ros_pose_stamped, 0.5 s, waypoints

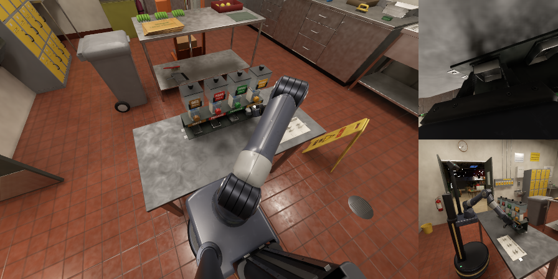R 537 -434 35, 70 5 -71, -2 100 5, 58. Base. Head -24 56. Camera 6 123 751, 51 -22 -83, -40 -92 0
pose: {position: {x: 0.5373, y: -0.4343, z: 0.0354}, orientation: {x: 0.002, y: 0.925, z: 0.027, w: 0.378}}
gripper: {position: 0.0577}
base: {forward: 0.0000, left: 0.0000, turn_left: 0.000}
head: {pan: -0.411, tilt: 0.981}

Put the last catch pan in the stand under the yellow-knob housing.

pose: {position: {x: 0.5292, y: -0.4331, z: 0.0338}, orientation: {x: -0.004, y: 0.925, z: 0.003, w: 0.380}}
gripper: {position: 0.0535}
head: {pan: -0.410, tilt: 0.980}
